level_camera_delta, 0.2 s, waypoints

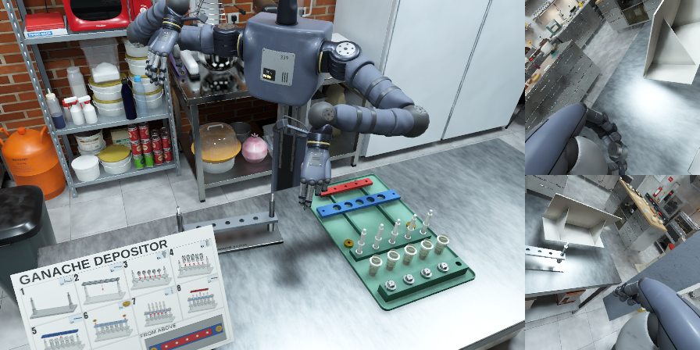R -287 511 1201, 0 100 0, -40 0 -92, 96, tips 15 -12 123, 21 106 124, 4 106 125, -13 107 122, -28 104 102. L 135 683 804, 0 100 0, 17 0 99, 22, tips 16 -27 124, 23 -65 125, 6 -64 125, -10 -43 56, -22 -42 51. Base. Camera 914, 1 60 80, 100 -2 0

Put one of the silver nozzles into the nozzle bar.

R500500500t500500500r500500500 L445497506500508501485t501486497i499507499m500507498r500500500l500500500 B500500500
